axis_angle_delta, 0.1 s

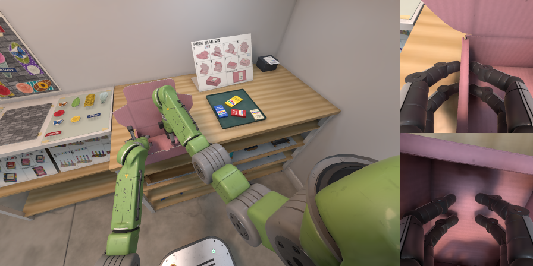R 612 -59 838, 0 0 -100, -98 -20 0, 26, tips 18 -22 147, 18 21 147, -18 21 147, -18 -21 146. L 625 98 859, 77 2 -64, 3 -100 0, 8, tips 18 10 144, 18 -14 144, -18 -15 143, -18 10 140. Base. Head -19 50. Camera 102 -24 1461, 61 -21 -76, -32 -95 0

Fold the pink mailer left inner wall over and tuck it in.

right position: -0.2 -0.1 -1.3; rotation: -0.04 0.57 0.82 0.5; gripper: 3.6; thumb: 0.0 -0.1 0.1; index: 0.0 0.8 0.2; middle: 0.0 1.0 0.3; ring: 0.0 0.0 0.0
left position: 0.1 0.0 -1.0; rotation: 0.70 0.69 -0.19 0.2; gripper: 0.7; thumb: 0.0 0.0 0.0; index: 0.0 0.1 0.0; middle: 0.0 0.1 0.0; ring: 0.0 0.0 0.0
base: 0.0 0.0 0.0
head: 0.1 0.0
